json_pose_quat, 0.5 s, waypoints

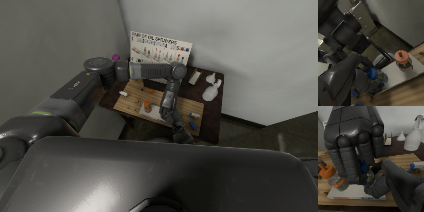R 308 -18 811, 36 65 -67, 87 -49 0, 39, tips 14 18 125, 24 73 126, 7 72 125, -11 43 56, -22 42 51. L 310 -12 880, -1 1 -100, 97 -24 -1, 40, tips 15 -19 124, 24 -74 125, 6 -75 125, -10 -41 63, -21 -39 58. Base. Head 4 64. Camera 55 3 1427, 44 3 -90, 6 -100 0
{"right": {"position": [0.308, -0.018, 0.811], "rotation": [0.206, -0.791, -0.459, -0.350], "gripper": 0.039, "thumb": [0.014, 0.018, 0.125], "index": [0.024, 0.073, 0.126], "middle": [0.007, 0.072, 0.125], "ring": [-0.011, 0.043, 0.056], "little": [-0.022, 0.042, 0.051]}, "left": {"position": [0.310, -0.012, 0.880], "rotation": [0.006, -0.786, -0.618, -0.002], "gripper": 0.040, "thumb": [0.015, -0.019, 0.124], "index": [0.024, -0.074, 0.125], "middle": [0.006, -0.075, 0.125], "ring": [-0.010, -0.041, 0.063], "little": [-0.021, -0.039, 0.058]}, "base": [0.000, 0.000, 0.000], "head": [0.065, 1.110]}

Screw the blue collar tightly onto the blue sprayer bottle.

{"right": {"position": [0.309, -0.018, 0.810], "rotation": [0.205, -0.790, -0.459, -0.350], "gripper": 0.025, "thumb": [0.017, 0.061, 0.109], "index": [0.021, 0.049, 0.119], "middle": [0.006, 0.050, 0.116], "little": [-0.022, 0.042, 0.050]}, "left": {"position": [0.310, -0.010, 0.880], "rotation": [0.006, -0.328, -0.945, 0.004], "gripper": 0.041, "index": [0.024, -0.075, 0.125], "ring": [-0.010, -0.040, 0.065], "little": [-0.021, -0.039, 0.060]}}
